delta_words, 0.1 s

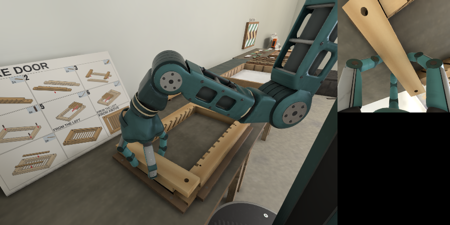R -59 315 308, 4 100 -2, 98 -5 -18, 59, tips 0 -35 152, 38 22 153, -30 17 151. Base. Camera 357, -1 48 88, 100 2 0

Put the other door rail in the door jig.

R away 1 tipaway 1 tipleft 1 close 15t500505499i485491496m507496498 B500500500
